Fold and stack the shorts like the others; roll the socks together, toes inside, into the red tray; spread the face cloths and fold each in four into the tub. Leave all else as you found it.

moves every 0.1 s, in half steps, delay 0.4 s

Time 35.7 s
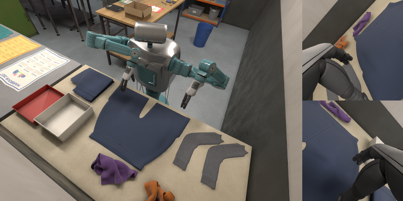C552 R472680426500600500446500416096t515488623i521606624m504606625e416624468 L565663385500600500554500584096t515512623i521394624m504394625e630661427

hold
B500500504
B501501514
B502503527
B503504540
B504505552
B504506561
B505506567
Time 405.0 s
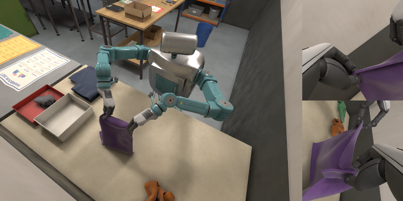C552 R452659352469590469556491418002t517541623i520558625m504559625e438637452 L488653329453586478559549564000t516459623i520444625m505445624e597639353

R523518526503500497500 L523520526501500496500
R521520524503500497500 L524522524501500496500
R521522524 L521526524501500496500e518502500
R521522524504498498500e492500515 L520528523501498496500e516500500
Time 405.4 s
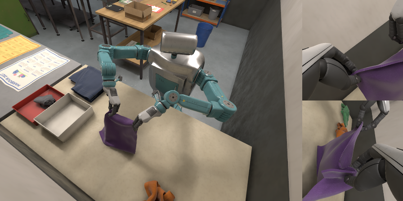C552 R458661357470590469557491419002t517541623i520558625m504559625e435637455 L493656334455587478560547565000t516459623i520444625m505445624e601640353

R520522523 L520528523503498497500
R520522523503500497500 L520526523503500497500
R520524523 L520528523502500494500
R518526522 L517530523
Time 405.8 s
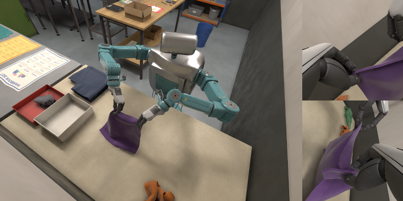C552 R463666362471591470557492419002t517541623i520558625m504559625e433639459 L498661339458588478561545565000t516459623i520444625m505445624e605642353

R517526523503500500500 L517530523503500497500
R517526523504500498500 L518530522503498497500
R517526523503500497500 L517530523502498494500
R514526523504500496500 L514530523502498494500
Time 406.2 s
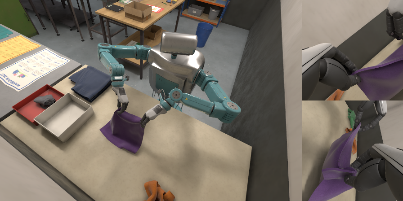C552 R467671368472592472557492418002t517541623i520558625m504559625e431640462 L503668345461590479562542566000t516459623i520444625m505445624e608644353

R514526523504498496500 L514530523502498494500
R515526522504498496500 L514530520502498494500
R514528520504500496500 L514530520502498494500e500502500
R512526519504500496500 L512530519502498494500e497500500
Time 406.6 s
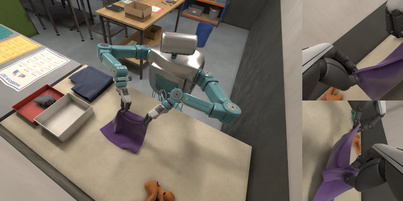C552 R471677373474593474557493418002t517541623i520558625m504559625e430642464 L507674350464591480562539568000t516459623i520444625m505445624e610646353

R512526519 L512528519502498494500
R511528518503500497500 L512530519502498494500
R511528518504500496500 L512530519502498494500
R512526519e499506504 L511528521
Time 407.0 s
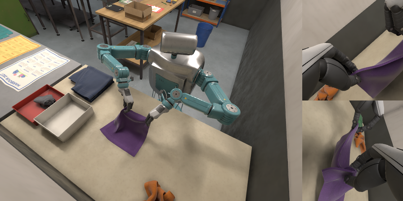C552 R474682378477594476557494418002t517541623i520558625m504559625e429644466 L510681354468593481562536569000t516459623i520444625m505445624e609647353

R511526518504500498500e498504506 L511528518501498496500
R512524516504498496500e498506506 L511528518502498494500
R511526518504498496500 L509528516502498494500
R511526518503500497500 L509526516502498494500
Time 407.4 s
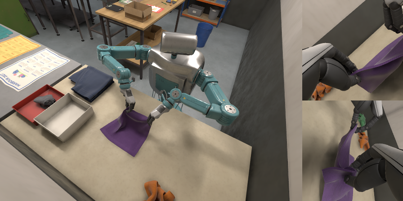C552 R476688381479595478557494418002t517541623i520558625m504559625e428647468 L512686358471594482563533571000t516459623i520444625m505445624e609648352

R509524516503500497500 L511526518
R509524516504500496500 L511526518501498496500
R509524516505500494500 L511524518502498494500
R511524518505500494500 L509524516502498494500
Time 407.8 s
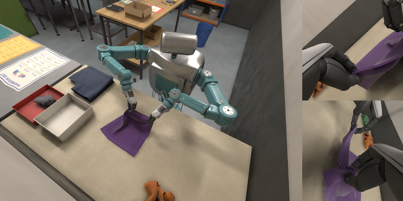C552 R479693385481596480558495419002t517541623i520558625m504559625e427648469 L515692362474595483563530572000t516459623i520444625m505445624e607650352

R511524518504500496500 L509526516502498494500
R511524515504500496500 L511526518501498496500e487504499
R511522515505498494500 L511524518501498496500
R511524518505498494500 L509524516502498494500
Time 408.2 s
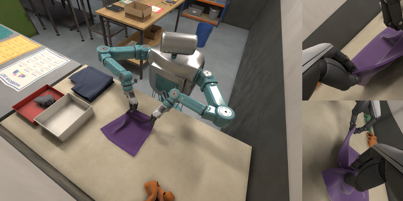C552 R481698388485597483557495418002t517541623i520558625m504559625e427651470 L517698365478596484563527573000t516459623i520444625m505445624e606653352

R509524516505500494500 L509524516502498494500
R509524516505500494500 L511524518502498494500
R511524518505500494500 L511524518501498496500
R509522516505500494500 L509524516500498494500
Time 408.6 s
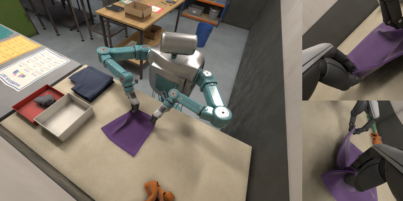C552 R483703392488598486558496419002t517541623i520558625m504559625e426654471 L519703369482597485562524575000t516459623i520444625m505445624e603654351

R508522515505500494500 L509524516502498494500
R508520512504500496500 L506520514502498494500
R506514508503500497500 L505514510
R503508505 L503508505
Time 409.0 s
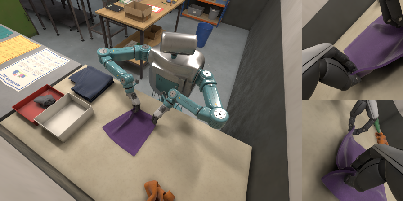C552 R486709396493599490558496418002t517541623i520558625m504559625e426657473 L522708373485598486562520576000t516459623i520444625m505445624e601657351

R502504504501498499500 L503504503
hold
hold
hold
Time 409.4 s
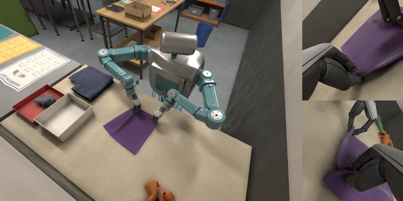C552 R487712398496600493557497418002t517541623i520558625m504559625e425659474 L523712375489598486562518577000t516459623i520444625m505445624e598660351

R500502500501498499500
R499506499505496497500
R497510497508492494500
R498510496508490494500
R499506499505492494500
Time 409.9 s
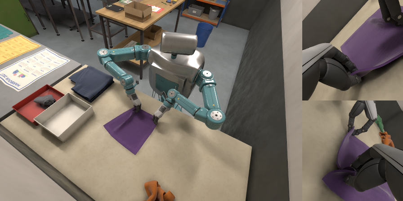C552 R487712399496600493558497419002t517541623i520558625m504559625e425659474 L524712375489598486562518577000t516459623i520444625m505445624e598660351

hold
R500502500500500500500
hold
R500502500500498500500t500512495i500490496m501495498
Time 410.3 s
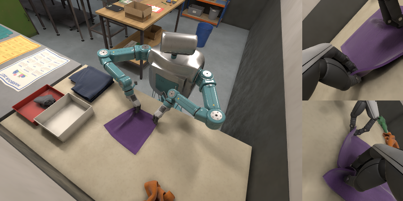C552 R487714398500600498562498422002t517541623i520558625m504559625e426660473 L524712375489598486562518577000t516459623i520444625m505445624e598660351

R497498503500494500500t499504498i500495498m501498499
R495498503501492501500t498493501i501503500m500503500
R495498503501490501500t498490502i501506501m500504501
R495498503500488500500t498488502i501508501m500506501
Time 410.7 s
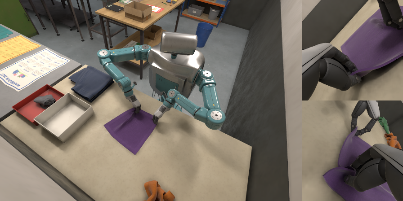C552 R487714398501600498563498422002t517541623i520558625m504559625e426660473 L524712375489598486562518577000t516459623i520444625m505445624e598660351

R493500505500488500500t499490501i500507501m500506501
R493500505500488500500
R493500502500488500500t500495500i500504500m500505500
R493500502500488500500
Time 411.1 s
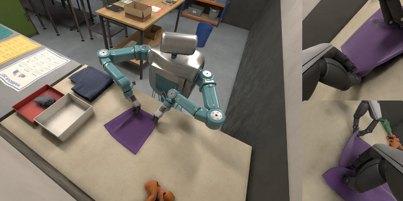C552 R486714399501600499568499427013t516534624i521561625m504562625e425660473 L524712375489598486562518577000t516459623i520444625m505445624e598660351

R493502502500488500500t500495500i500505500m500505500
R495500503500488500500t500497500i500503500m500503500
R492500503500488500500t500494500i500506500m500506500
R492500503500488500500t500497500i500503500m500503500
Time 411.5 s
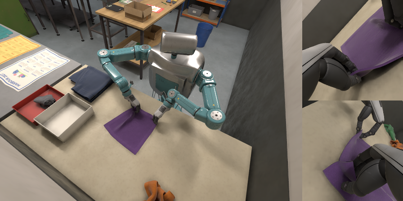C552 R485714400501600499574499433027t515526624i521568626m504568626e425660474 L524712375489598486562518577000t516459623i520444625m505445624e598660351

R493500502500488500500t500493500i500506500m500506500
R492500501500488500500t500497500i500503500m500503500
R492500501500488500500t500493500i500507500m500507500
R493500502500490500500t500497500i500503500m500503500
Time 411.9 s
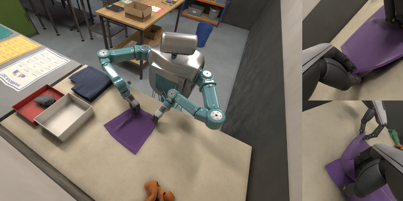C552 R483714400501600499580499440037t515521624i521573626m504573626e425661474 L524712375489598486562518577000t516459623i520444625m505445624e598660351

R493500502501492501500t500493500i500507500m500507500
R493500502501494501500t500497500i500502500m500502500
R493500502500494500500t500493500i500507500m500507500
R493502502t500497500i500503500m500503500
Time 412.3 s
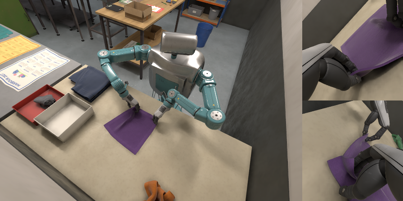C552 R482714401501600499585498447046t515516624i521578626m504578626e425662474 L524712375489598486562518577000t516459623i520444625m505445624e598660351

R493500502500496500500t500493500i500507500m500507500
R493500502500496500500t500497500i500503500m500503500
R493500502500496500500t500492500i500507500m500507500
R494500500500496500500
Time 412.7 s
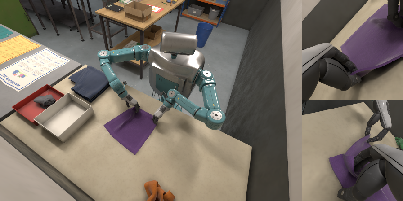C552 R480714401501600499587499452060t515509625i521585626m504585626e425662474 L524712375489598486562518577000t516459623i520444625m505445624e598660351

R497500500
hold
hold
hold
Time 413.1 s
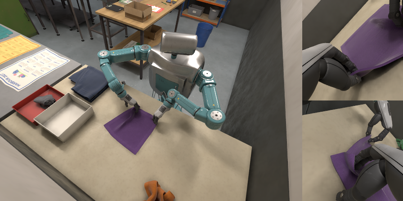C552 R479714401501600499589499454073t515503625i521591626m504591626e425663475 L524712375489598486562518577000t516459623i520444625m505445624e598660351

R504498498502500504500t501501500
R507496495505500507500t501504500i500499500m500499499
R510496495505502507500t500501500m500498500
R508500497t500504500i500494500m500495500
R507500498t500504500i500492500m500495500
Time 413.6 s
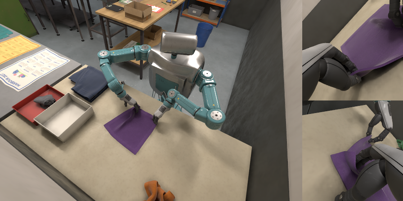C552 R478714401501600499589499455078t515500625i521593626m504593626e425663474 L524712375489598486562518577000t516459623i520444625m505445624e598660351

R508500497501502501500t500507500i500490500m500493500
R508500497t500509500i500497500
R508500497t500506500i500497500m500495500
R505500497500502500500i500496500m500495500
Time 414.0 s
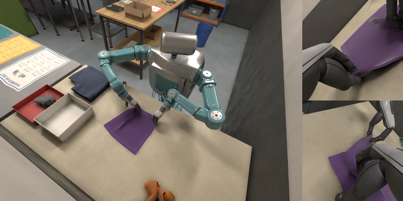C552 R480714401497600502589504454072t515503625i521590626m504590626e426661471 L524712375489598486562518577000t516459623i520444625m505445624e598660351

R505500497t500505500i500493500m500493500
R508500497500502503500t500503500i500496500m500495500
R508500497t500506500i500494500m500495500
R508500497500502500500t500509500i500494500m500495500
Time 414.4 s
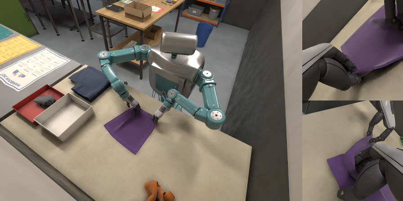C552 R482714400496600503588504453056t515511625i521582626m504583625e427661470 L524712375489598486562518577000t516459623i520444625m505445624e598660351

R505500497500502497500t500511500i500494500m500492500
R505500497t500509500i500493500m500495500
R505502497497502497500t500504500i500494500m500495500
R504504498495502493500t500501499i500496499m500499499
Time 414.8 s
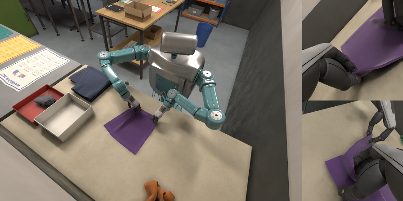C552 R483714399495600503587506452046t515516625i521577626m504577625e427661468 L524712375489598486562518577000t516459623i520444625m505445624e598660351

R500504500495500490500t500508498i500493498m500496499
R497502500497500495500t500501500i500497500m500499500
Rt500507499i500494499m500497500
R500500500t501512497i499492498m500496499
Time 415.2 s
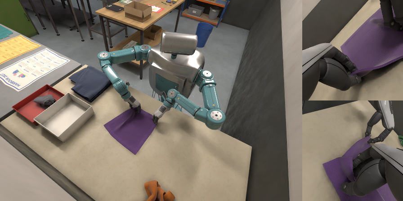C552 R485714399497600502587503450029t515525625i521569626m504570625e427661468 L524712375489598486562518577000t516459623i520444625m505445624e598660351

Rt500498500i500503500m500499500
hold
Rt499491502i500508502
Ri500503501
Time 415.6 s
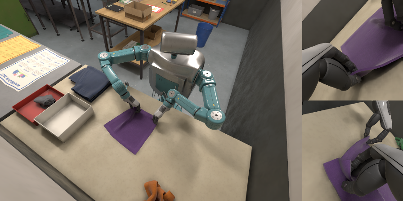C552 R484714399501600500587499450020t516530624i521563625m504568625e427663470 L524712375489598486562518577000t516459623i520444625m505445624e598660351

hold
hold
hold
R500502500
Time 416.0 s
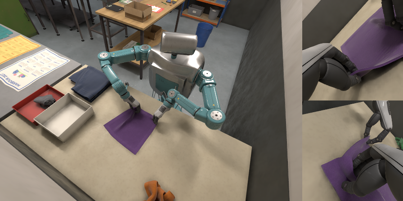C552 R484714399501600500587499450025t515527624i521568626m504567625e427663470 L524712375489598486562518577000t516459623i520444625m505445624e598660351

R500504500
R500506500
hold
R500506500
hold
R500504500
Rt500498500i500502499m500503500
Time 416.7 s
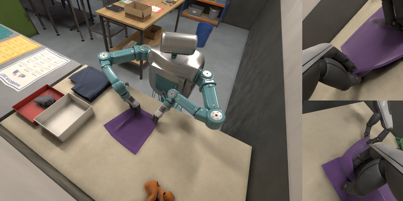C552 R484715399501600500587499450026t515526624i521567626m504567625e427663470 L524712375489598486562518577000t516459623i520444625m505445624e598660351

R499504501501498499500t500497501i500503500m500504501
R495504503500496497500t500497500i500503500
R492504503500496500500t500493500i500506500m500506501
R492504503500496500500t500494500i500504500m500504500
R493504502500496500500t500489500i500508500m500508500
R493506502500496500500t500493500i500505500m500505500
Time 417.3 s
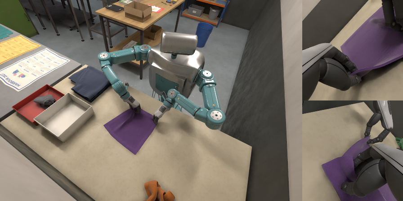C552 R484715399501600500587499451028t515526624i521569625m504569625e427663470 L524712375489598486562518577000t516459623i520444625m505445624e598660351

R492504503500496500500t500489500i500509500m500509500
R492504503500496500500i500506500
R492506503503496500500t500489500i500509500m500509500
R492506503503494500500t500491500m500507500
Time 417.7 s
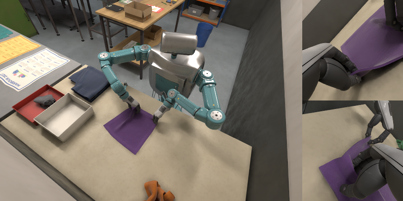C552 R483715399501600499589498454041t515519624i521575625m504575625e426664471 L524712375489598486562518577000t516459623i520444625m505445624e598660351

R493504502500494500500t500490499i500508499m500509499
R493504502500496500500t500491499i500506499m500508499
R492504503500496500500t500492499i500506499m500507499
R492504503500496500500t500492500i500507500m500507500
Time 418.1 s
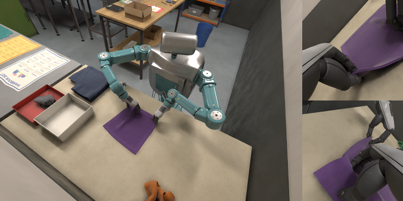C552 R482715400501600500590499457059t515510624i521584625m504583625e426664471 L524712375489598486562518577000t516459623i520444625m505445624e598660351

R493504502500496500500
R493504502500496500500t501494500i500506500m500506501
R492504501501494499500i500503500
R492506501t500494499i500504500m500506500
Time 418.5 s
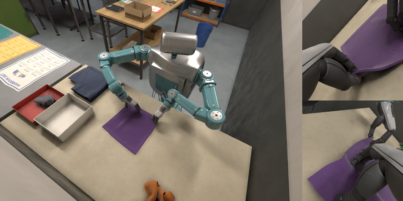C552 R480715400501600499592499460078t515500623i521593624m504593624e426664472 L524712375489598486562518577000t516459623i520444625m505445624e598660351

R492506501500496500500t500495500i500500501m500505500
R492506503500496500500t500494500m500506500
R490506502500496500500t500493500i500499501m500506501
R492506501500496500500i500501500m500505500
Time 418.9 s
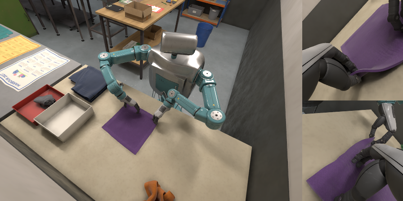C552 R479715400502600500593498463086t516497624i521598624m504597625e426665471 L524712375489598486562518577000t516459623i520444625m505445624e598660351

R492506501501494499500t500493498i500503500m500505500
R490506502i500504500
R493506502500498500500
Ri500502500
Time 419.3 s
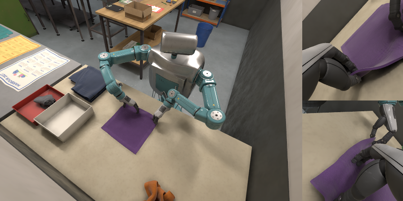C552 R477715400501600499594499466093t516492624i521599625m504603625e426665472 L524712375489598486562518577000t516459623i520444625m505445624e598660351

Rt499498499m500501500
Rt499503501i500502499m500502500
Rt500511503i500498501m500498501
Rt500517504i500494502m500495501
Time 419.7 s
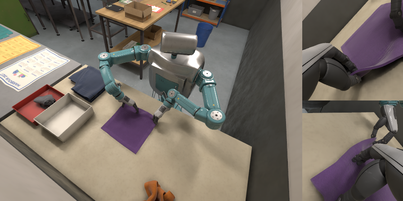C552 R476715400501600499595499468096t516488623i521602625m504606625e426665471 L524712375489598486562518577000t516459623i520444625m505445624e598660351

Rt501520503i500492502m500493501
Rt501520502i500490502m500493500
hold
Rt500507500i500498500m500498500
Rt500500499i500502499
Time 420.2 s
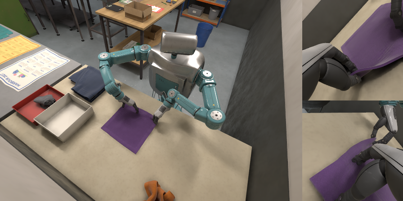C552 R476715400501600499595498468094t515494625i521601626m504605626e426665472 L524712375489598486562518577000t516459623i520444625m505445624e598660351

Rt500496499i500504499m500501500
Rt500494499i500505498 L500500500501500499500
R499506501i500505498 L501500501504498496500t501489496i500508497m500502499
R499502501t500495500i501505498 L502500504507498493500t500498499i500503499m500499500
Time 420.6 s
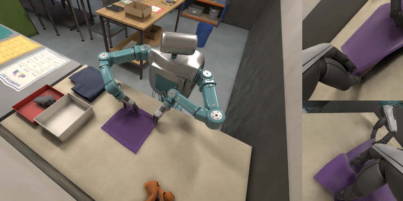C552 R476715400501600499595499468071t515509626i521591628m504599626e426665472 L524712376488598486562518576000t516459623i520444625m505445624e598660351

R499498501i501505498 L505500507507498493500t499510501i501492501m499491501
R500494500t500497500i501505498 L506500508t499506501i501497501m499496501
R500490500i500505498 L506500508t499512501i501491501m499492501
R500486500i500505498 L505500507t500504500i500498500m500498500
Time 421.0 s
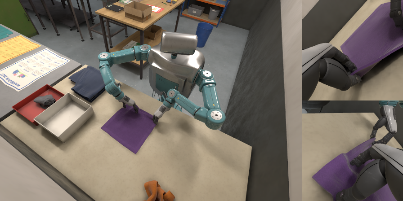C552 R476715400501600499595498468077t515504625i520592628m504599626e426665472 L524712376491599488562515577000t516460623i521444625m505445624e597660351

R500484500t500491499i500508498m500502500 L503496505t500507500i500493500m500493500
R500482500 L503494505t500501500i500499500m500499500
R500486500 Lt500506500i500494500m500494500
Lt500510500i500491500m500491500
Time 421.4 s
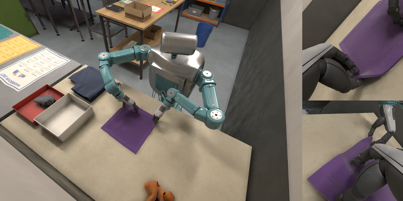C552 R476713400501600499595499468080t515501625i521593628m504599626e426664472 L525712378493599490561512578016t515469624i522437626m504438625e597660351

Lt500511500i500490500m500490500
R500500500 L500500500
hold
hold
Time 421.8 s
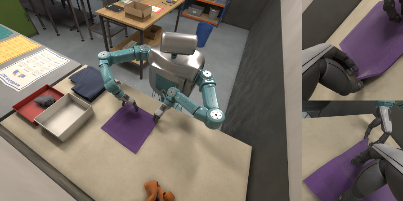C552 R476710400501600499595499468092t515493624i521598626m504601626e426663472 L526711378493599490561512578023t515472624i521434626m504434625e597659351

hold
R499498499500504500500t500502500i500504499m500499500 L500498500i500499500m500499500
R499496499500508500500t500508500i500498499m500494499 L499496499t500502500i500498500m500498500
R496494499500514500500t500512500i500493499m500489499 L499492499t500505500i500495500m500495500
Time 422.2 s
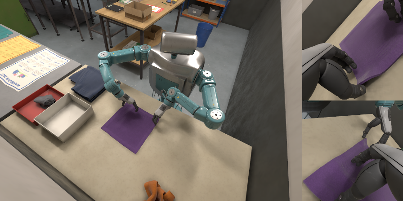C552 R476710400501600499595499468093t515492624i521599626m504601626e426663472 L526711378493599490561512578043t515483624i521424626m504424625e597659351

R493492496500522500500t500512500i500490500m500489500 L499490499501498499500t500502500i500498500m500498500
R491488495500528500500t500505500i500490500m500494501 L499488499t500503500i500497500m500497500
R491486495500532500500t500503500i500496500m500496501 L497486495503498500500t501500500i500500499m501500500
R490488494500534500500i500497500m500498500 L495486493
